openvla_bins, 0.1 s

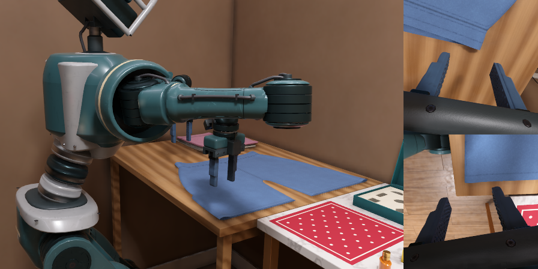R 55 118 1049, -4 97 23, 73 -13 67, 55. L -78 16 1491, -2 98 22, -84 10 -53, 55. Base. Camera 1227, 2 -97 -23

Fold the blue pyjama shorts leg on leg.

127 130 131 129 137 129 129 128 128 128 128 128 128 127 128 128 128
